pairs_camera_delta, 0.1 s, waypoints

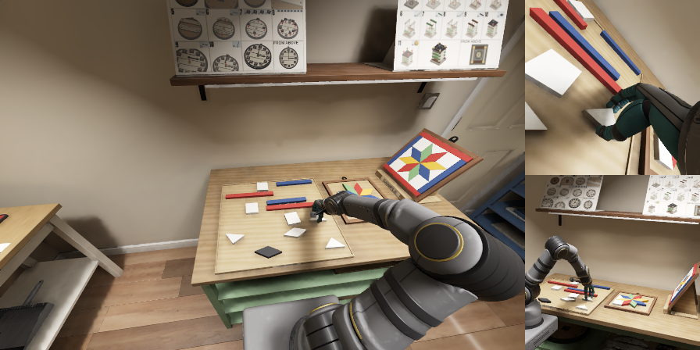R 235 177 753, 0 80 59, -3 -59 80, 35, tips 13 15 104, 20 63 105, 5 63 105. Base. Camera 644, 0 -77 -64

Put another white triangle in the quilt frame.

position x=+0 y=+2 z=+1 rotation rx=+0.5 ry=-0.3 rz=-0.3 grip=-20 thumb thumb_x=+0 thumb_y=+10 thumb_z=-2 index index_x=+0 index_y=-6 index_z=-1 middle middle_x=+0 middle_y=-5 middle_z=-1 | base forward=+0 left=+0 turn_left=+0.0
